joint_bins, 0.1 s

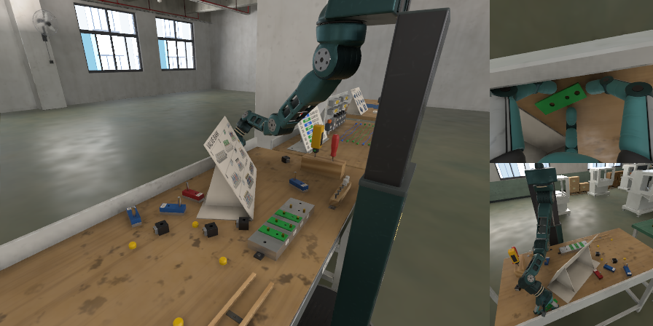R joints 25 40 52 39 -83 100, 584 -154 0, 0 0 -100, -60 -80 0, 50, tips 0 -34 138, 29 17 138, -29 17 138. Torso joints 715. Base. Camera -185 772 493, 56 -73 -38, -79 -61 1

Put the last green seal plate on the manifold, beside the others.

128 128 128 128 128 128 86 128 128 128 128 128 128 128 128 128 128 128 128 128
